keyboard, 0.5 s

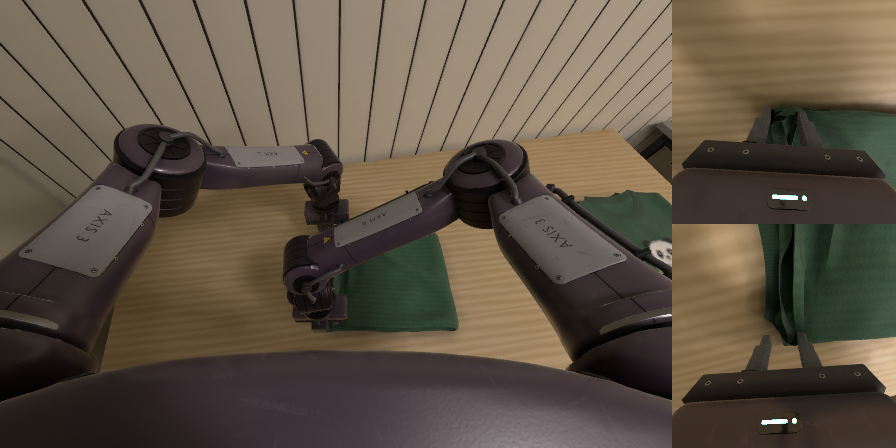R -25 699 163, 8 100 0, 100 -8 0, 37. L -14 696 408, 8 100 0, 100 -8 -1, 38. Base. Head 0 58. Camera 736, 0 85 53, 100 0 0

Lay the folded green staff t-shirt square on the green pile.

R> a12 r1 j1 z5 L> a12 r1 j2 z4
